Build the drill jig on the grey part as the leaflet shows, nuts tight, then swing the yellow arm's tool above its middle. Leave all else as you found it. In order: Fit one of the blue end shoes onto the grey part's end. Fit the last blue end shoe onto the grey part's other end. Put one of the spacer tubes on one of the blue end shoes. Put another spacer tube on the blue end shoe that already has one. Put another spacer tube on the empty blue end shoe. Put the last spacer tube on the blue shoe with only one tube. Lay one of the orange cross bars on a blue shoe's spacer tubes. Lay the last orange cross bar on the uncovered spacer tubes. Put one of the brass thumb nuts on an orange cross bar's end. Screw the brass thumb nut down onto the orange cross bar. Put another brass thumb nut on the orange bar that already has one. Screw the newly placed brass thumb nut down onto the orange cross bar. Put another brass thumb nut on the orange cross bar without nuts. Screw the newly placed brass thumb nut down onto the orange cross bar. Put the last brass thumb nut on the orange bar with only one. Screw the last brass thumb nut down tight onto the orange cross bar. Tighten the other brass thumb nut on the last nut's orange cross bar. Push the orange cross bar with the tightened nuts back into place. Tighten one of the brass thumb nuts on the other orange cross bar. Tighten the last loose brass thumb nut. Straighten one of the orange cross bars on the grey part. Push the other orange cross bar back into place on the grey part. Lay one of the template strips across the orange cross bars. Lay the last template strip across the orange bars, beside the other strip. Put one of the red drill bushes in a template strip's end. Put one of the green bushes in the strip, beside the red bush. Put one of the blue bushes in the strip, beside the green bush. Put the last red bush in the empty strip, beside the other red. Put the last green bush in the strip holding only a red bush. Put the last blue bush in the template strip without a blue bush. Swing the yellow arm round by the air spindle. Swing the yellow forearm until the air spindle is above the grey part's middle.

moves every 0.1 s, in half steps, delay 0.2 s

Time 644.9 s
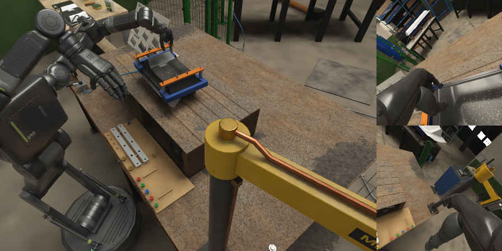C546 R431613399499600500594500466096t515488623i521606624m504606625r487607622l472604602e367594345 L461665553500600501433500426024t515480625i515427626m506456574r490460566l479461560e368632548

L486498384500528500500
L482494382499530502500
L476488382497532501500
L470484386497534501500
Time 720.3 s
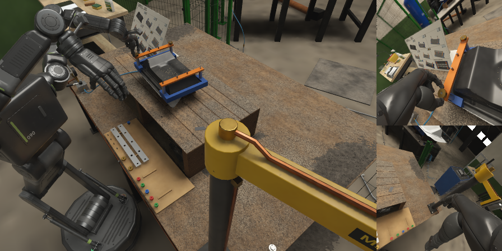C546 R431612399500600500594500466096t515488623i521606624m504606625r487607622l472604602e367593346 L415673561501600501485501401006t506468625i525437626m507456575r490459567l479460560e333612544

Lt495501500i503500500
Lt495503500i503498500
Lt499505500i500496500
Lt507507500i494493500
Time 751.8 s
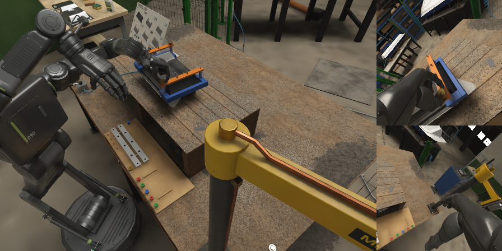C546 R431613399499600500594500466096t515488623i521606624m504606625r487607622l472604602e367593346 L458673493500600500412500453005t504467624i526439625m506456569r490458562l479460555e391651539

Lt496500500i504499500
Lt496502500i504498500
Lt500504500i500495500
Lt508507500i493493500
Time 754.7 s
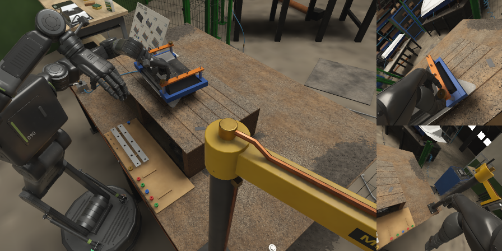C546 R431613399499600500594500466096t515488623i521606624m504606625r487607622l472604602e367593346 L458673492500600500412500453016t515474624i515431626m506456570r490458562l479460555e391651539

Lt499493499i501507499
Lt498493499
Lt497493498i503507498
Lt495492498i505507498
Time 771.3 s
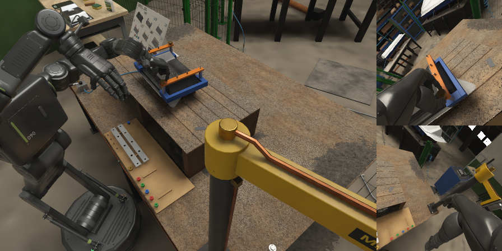C546 R431613399499600500594500466096t515488623i521606624m504606625r487607622l472604602e367593346 L458673492500600500412500453011t514471624i516435625m506456570r490458562l479460555e390651539

Lt500504499i501496500
Li500497500
Lt502502500i499498500
Lt502501500i497499500
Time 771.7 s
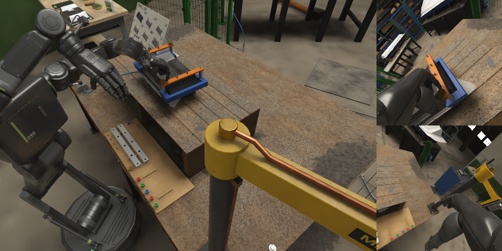C546 R431613399499600500594500466096t515488623i521606624m504606625r487607622l472604602e367593346 L458673493500600500412500453016t514475624i517431625m506456570r490458562l479460555e390651539

Lt502500500i498500500
Lt501498500i499502500
Lt501494500i501506500
Lt500491499i501509499
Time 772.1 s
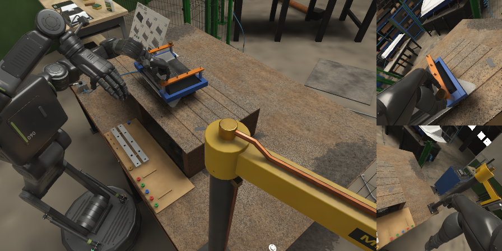C546 R431613399499600500594500466096t515488623i521606624m504606625r487607622l472604602e367593346 L458673492500600500412500453017t516475624i514430625m506456570r490458562l479460555e390651539

Lt499492499i501509499
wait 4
Lt499493498
hold
Li501507498
hold
Lt501493499
Lt501496499i501503499
Lt500502500i500498500
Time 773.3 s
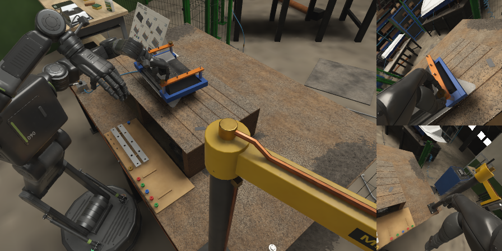C546 R431613399499600500594500466096t515488623i521606624m504606625r487607622l472604602e367593346 L458673492500600500412500453012t515472624i515434625m506456570r490458562l479460555e390651539

Lt500504500i500496500
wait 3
Lt499500500
Lt499500500
Lt500501500m500500502r500500502l500500501
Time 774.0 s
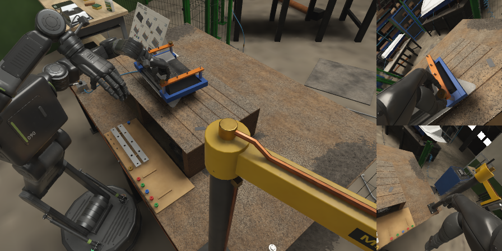C546 R431613399499600500594500466096t515488623i521606624m504606625r487607622l472604602e367593346 L458673492500600500412500453017t515475624i515431625m506456570r490458562l479460555e390651539

Lr500502504l500501504
Lt501500500m500501504
Lt500495500i500505500
hold
Lt500496500i500505500
Lt500500499i500501500
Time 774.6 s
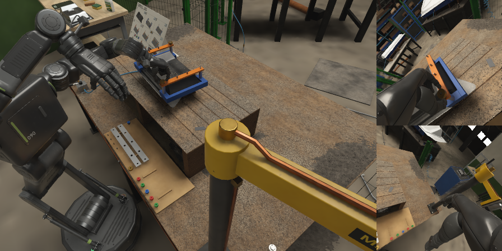C546 R431613399499600500594500466096t515488623i521606624m504606625r487607622l472604602e367593346 L458673492500600500412500453014t515473624i515433626m507457574r491460565l478461559e390651539

Lt500496499i500505499m500500499r500500499l501500499
Lm500500497r500500497l501500498
Li501506498l500500497
Lt501495499m500500497r500500497
Lm500500497l500500498
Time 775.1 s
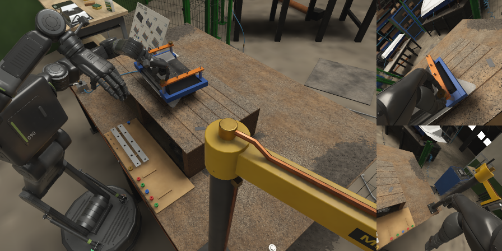C546 R431613399499600500594500466096t515488623i521606624m504606625r487607622l472604602e367593346 L458673492500600500412500453011t515472624i515435625m507457571r491460563l479461557e390651539

Li500505499m500500497r499499498l500499498
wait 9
Li500504499m500500501r500500501l500500501
Lt500503500i500497500m500500502r500500502
Lt500505500i500495500m500500503r500500503l500500502
Lm500500503l500500502
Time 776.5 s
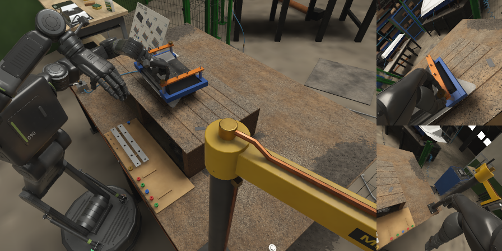C546 R431613399499600500594500466096t515488623i521606624m504606625r487607622l472604602e367593346 L458673492500600500412500453012t515472624i515434625m507457569r490459561l478459555e390651539

Lm500500503r500500502l501500502
Lr500500502
Lm500499502l501500502
Lt500497500i500503500r500500502
Lt500494499i500507499
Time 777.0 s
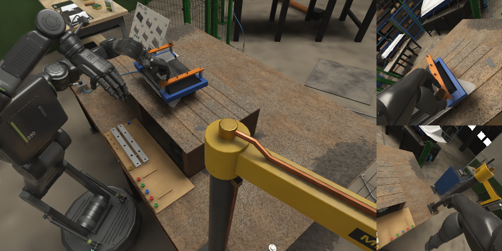C546 R431613399499600500594500466096t515488623i521606624m504606625r487607622l472604602e367593346 L458673492500600500412500453019t515476624i515429625m507457573r490460565l479460558e390651539

Lt501491499i501510499m500500501
Lt499492499i501508499
Lr500500501
Lt497494499i502507499l500500501
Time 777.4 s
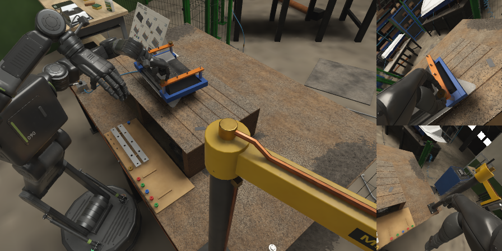C546 R431613399499600500594500466096t515488623i521606624m504606625r487607622l472604602e367593346 L458673492500600500412500453011t514471624i515435625m507456575r490460566l479460559e390651539

Lt496493499i504507499m500500501
Lt495492499i506508498
Lt494491499i506508498
Lt495491499i505509498
Lt496490499i503509498
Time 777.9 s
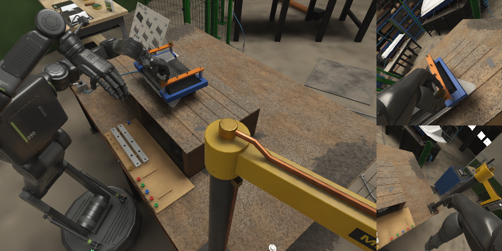C546 R431613399499600500594500466096t515488623i521606624m504606625r487607622l472604602e367593346 L458673492500600500412500453009t508470624i522436626m507456575r490460567l479460560e390651539

Lt498490499i502509498
Lt496497500i503503500
Lt496500500i504500500
Lt495502500i504498500
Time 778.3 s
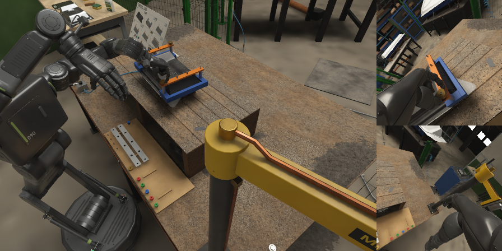C546 R431613399499600500594500466096t515488623i521606624m504606625r487607622l472604602e367593346 L458673492500600500412500453002t501465624i528440625m507456575r490460567l479460560e391652539

Lt498504500i501496500
Lt505507500i495493500
Lt513508500i489492500
Lt515507499i486494500
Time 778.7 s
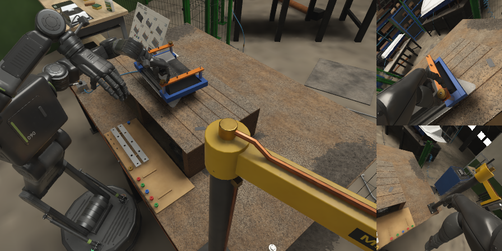C546 R431613399499600500594500466096t515488623i521606624m504606625r487607622l472604602e367593346 L458673492500600500412500453009t499469625i529436625m507456575r490460567l479460560e390652539

Lt511503499i490499500
Lt505497499i495504499
Lt502493499i499508499
Lt501491499i500509499
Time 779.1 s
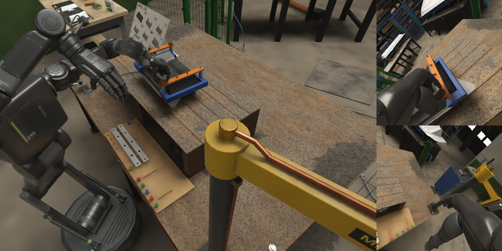C546 R431613399499600500594500466096t515488623i521606624m504606625r487607622l472604602e367593346 L458673492500600500412500453015t514474624i516432625m507456575r490460567l479460560e390651539

Lt499493499i501507499
Lt498494499i502506499
Lt497494499i504506499
Lt496493499i505507498
Lt494492499i505508498
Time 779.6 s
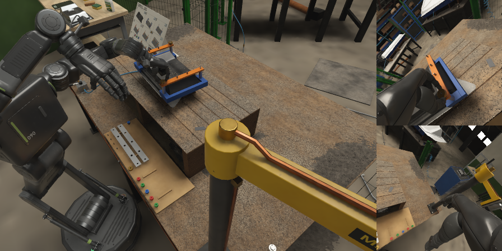C546 R431613399499600500594500466096t515488623i521606624m504606625r487607622l472604602e367593346 L458673492500600500412500453011t514471624i516435626m507456575r490460567l479460560e390651539

Lt494491499i505509498
Lt495490499i504509498
Lt497490499i503509498
Lt499491499i501509499
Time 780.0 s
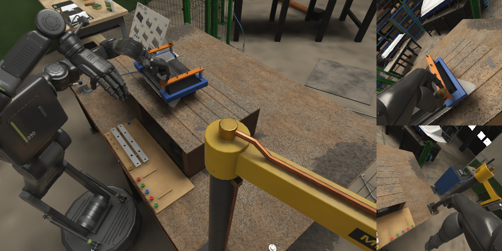C546 R431613399499600500594500466096t515488623i521606624m504606625r487607622l472604602e367593346 L458673492500600500412500453007t506469624i524438625m507456575r490460567l479460560e390651539

Lt500495499i500505499
Lt498500500i502501500
Lt496503500i504497500
Lt497504500i502496500
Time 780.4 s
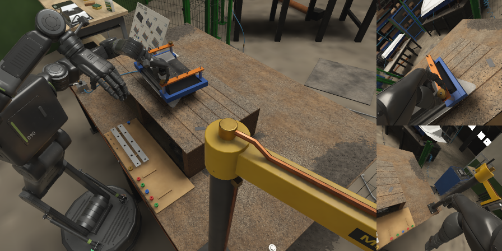C546 R431613399499600500594500466096t515488623i521606624m504606625r487607622l472604602e367593346 L458673492500600500412500453002t501465624i529441626m507456575r490460567l479460560e391652539

Lt503506500i497493500
Lt510508500i490492500
Lt514507500i486493500
Lt499499500i501501500
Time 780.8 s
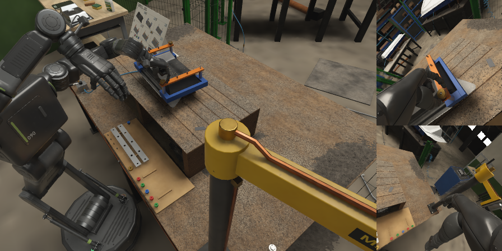C546 R431613399499600500594500466096t515488623i521606624m504606625r487607622l472604602e367593346 L458673492500600500412500453010t501470624i529435626m507456575r490460567l479460560e390652539

Lt501500500i499500500
Lt506502500i494499500m499500499r500500499l500501500
hold
Lt505493500i495501500
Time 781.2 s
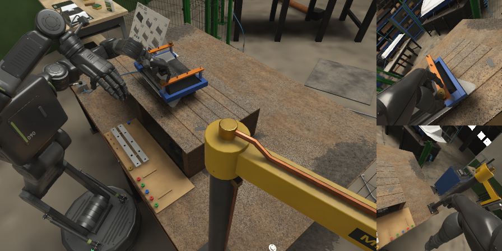C546 R431613399499600500594500466096t515488623i521606624m504606625r487607622l472604602e367593346 L458673492500600500412500453015t508473625i522432626m507456575r490460567l479460560e390651539

Lt502494500i499506500
Lt501494500
Lt500500499i500507500
Lt500496499i500504499l501500499
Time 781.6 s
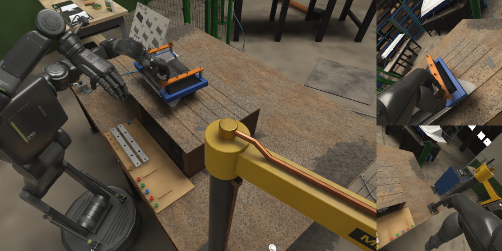C546 R431613399499600500594500466096t515488623i521606624m504606625r487607622l472604602e367593346 L458673492500600500412500453012t515471625i515433626m506456574r490460566l478461560e390651539

Lt501493498i501506498m500500497r500500497l501500498
Ll501500497
Lt501492498i501506498m500500497r500500497
Lt501493499m500500497r500500497l500500498
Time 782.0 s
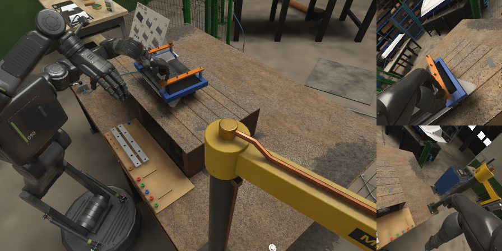C546 R432613399499600500594500466096t515488623i521606624m504606625r487607622l472604602e367593346 L458673493500600500412500453011t515471624i515435626m506456573r490460565l479460559e390651539

Lm500500497l500500498
hold
Li500506499m500500498r500499498l500499498
hold
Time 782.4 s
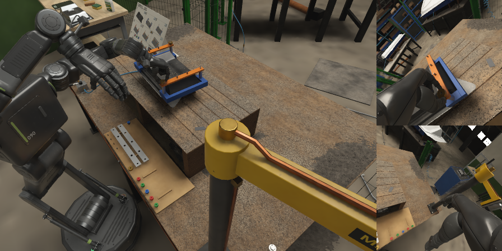C546 R431613399499600500594500466096t515488623i521606624m504606625r487607622l472604602e367593346 L458673492500600500412500453011t515471625i515435626m506456568r490460561l479460555e390651539

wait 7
Lt500497499i500503499m500500501r500500501l500500501
Lt500504500i500496500m500500502r500500502l500500502
Lt500505500i500495500m500500503r500500503
Lm500500503l500500502
Lt501502500i499498500m500500503r500500502
Lt502500500r500500502l501501502
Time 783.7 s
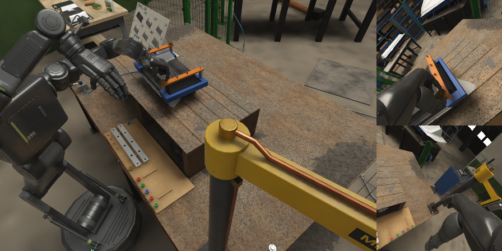C546 R431613399499600500594500466096t515488623i521606624m504606625r487607622l472604602e367593346 L458673492500600500412500453016t514475625i515431626m506456570r490459562l478459556e390651539

Lt502499500i500501500
Lt501497500i500504500m500499501r500500502
Lt500493499i500507499m500499502l500500501
Lt500491499i501510499
Lt498492499
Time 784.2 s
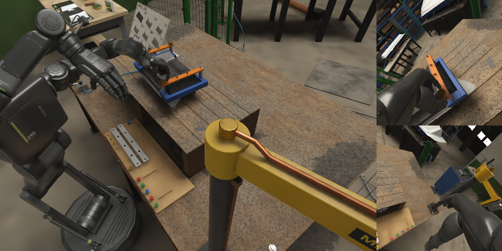C546 R431613399499600500594500466096t515488623i521606624m504606625r487607622l472604602e367593346 L458673492500600500412500453015t516474625i515432626m506456573r490459565l479460558e390651539

Li501507499
Lt497493499i503507499r500500501
Lt495493498i504507498
Lt494492498i506508498l500500501
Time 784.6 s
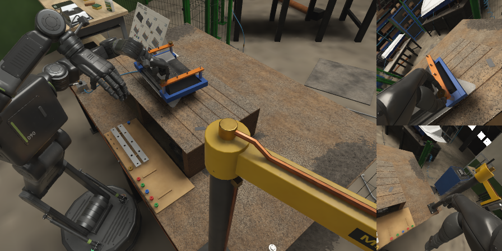C546 R431613399499600500594500466096t515488623i521606624m504606625r487607622l472604602e367593346 L458673492500600500412500453011t515471625i515435626m506455574r490459566l479460559e391651539

Lt494491499i506509498
Lt495489499i505509498m500500501
Lt496489499i503510498
Lt498489499
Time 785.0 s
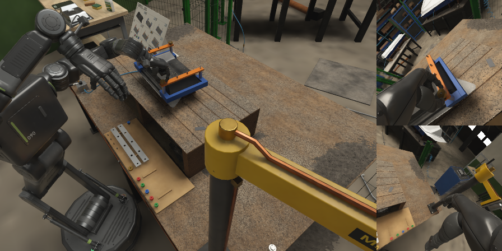C546 R431613399499600500594500466096t515488623i521606624m504606625r487607622l472604602e367593346 L458673492500600500412500453008t507469625i523437626m506455574r490459567l478460560e390651539

Lt496497500i503503500
Lt495500500i504500500
Lt495502500i504498500
Lt500504500i500495500
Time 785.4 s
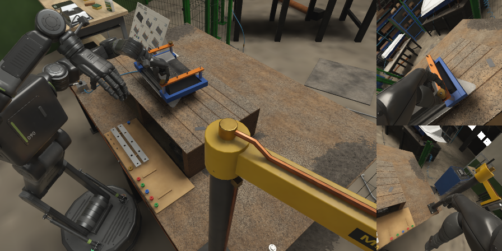C546 R431613399499600500594500466096t515488623i521606624m504606625r487607622l472604602e367593346 L458673492500600500412500453003t500466625i529440626m506455575r490459567l478460560e390651539

Lt507507500i493493500
Lt514508500i486492500
Lt516507500i486495500
Lt510501500i491500500
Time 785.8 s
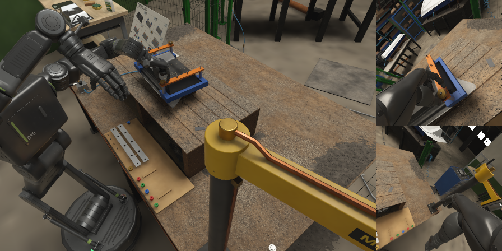C546 R431613399499600500594500466096t515488623i521606624m504606625r487607622l472604602e367593346 L458673492500600500412500453011t503471625i526434626m506455575r490459567l478460560e390652539

Lt505495499i497505499
Lt501491499i500509499
Lt501491499i501509499
Lt498493499
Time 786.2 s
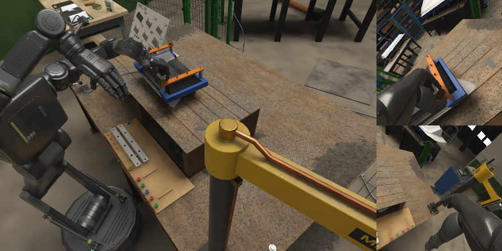C546 R431613399499600500594500466096t515488623i521606624m504606625r487607622l472604602e367593346 L458673492500600500412500453013t516472625i515434626m506455575r490459567l478460560e390651539

Lt497493498i502507498
Lt496493498i504507498
Lt495492498i505507498
Lt494491499i506508499
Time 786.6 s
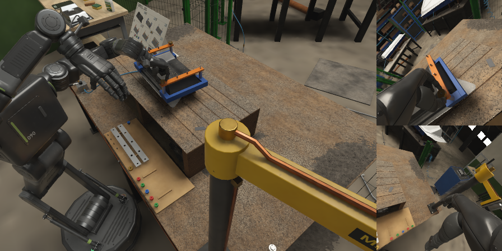C546 R431613399499600500594500466096t515488623i521606624m504606625r487607622l472604602e367593346 L458673492500600500412500453011t514471625i517435626m506455575r490459567l478460560e390651539

Lt494490499i505509499
Lt495489499i504510498
Lt497489499i502510498
Li501509498
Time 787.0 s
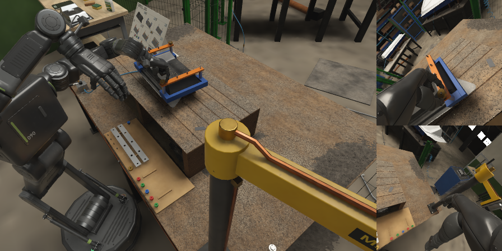C546 R431613399499600500594500466096t515488623i521606624m504606625r487607622l472604602e367593346 L458673492500600500412500453006t505468625i525438626m506455575r490459567l478460560e390651539

Lt496499500i503501500
Lt495502499i504498499
Lt497503500i502496500
Lt504507500i497493500
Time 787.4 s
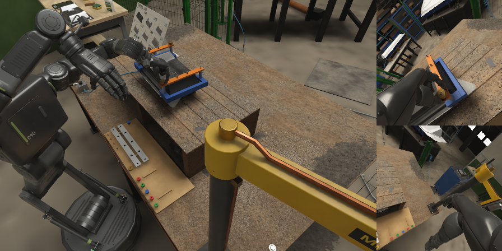C546 R431613399499600500594500466096t515488623i521606624m504606625r487607622l472604602e367593346 L458673492500600500412500453003t499466625i530440626m506455575r490459567l478460560e390652539

Lt511508500i489492500
Lt516507500i485494500
Lt513503500i489498500
Lt507498499i495503499
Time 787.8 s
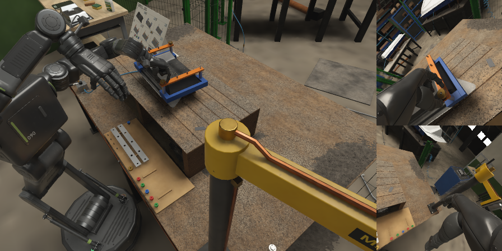C546 R431613399499600500594500466096t515488623i521606624m504606625r487607622l472604602e367593346 L458673492500600500412500453016t509474625i520431626m506455575r490459567l478460560e390652539

Lt502493499i499508499
Lt501491499i501509499
Lt499493499i501507499
Lt498493499
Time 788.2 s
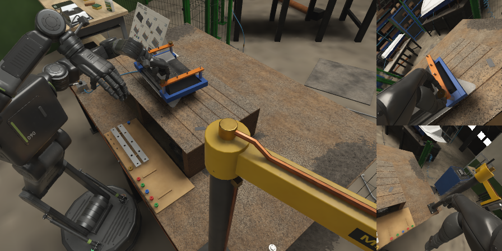C546 R431613399499600500594500466096t515488623i521606624m504606625r487607622l472604602e367593346 L458673492500600500412500453011t516471625i515435626m506455575r490459567l478460560e390651539

Lt496493499i502507499
Lt495493499i504507499
Lt494492498i506508498
Lt494490498i506509498
Lt495489499i505510498
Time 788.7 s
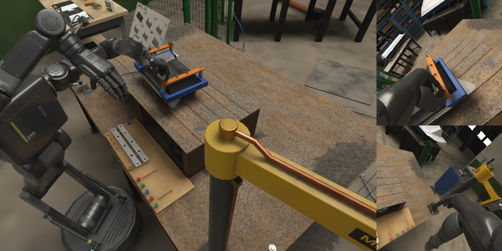C546 R431613399499600500594500466096t515488623i521606624m504606625r487607622l472604602e367593346 L458673492500600500412500453011t512471625i518435626m506455575r490459567l478460560e390651539

Lt496489499i503510498
Lt498489499i501509498
Lt496498500i503502500
Lt495501500i504499500
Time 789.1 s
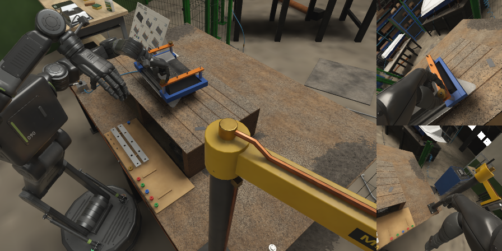C546 R431613399499600500594500466096t515488623i521606624m504606625r487607622l472604602e367593346 L458673493500600500412500453004t503466625i527439626m506455575r490459567l478460560e390651539

Lt496502500i504498500
Lt501505500i499495500
Lt509508500i492492500
Lt515508500i486493500
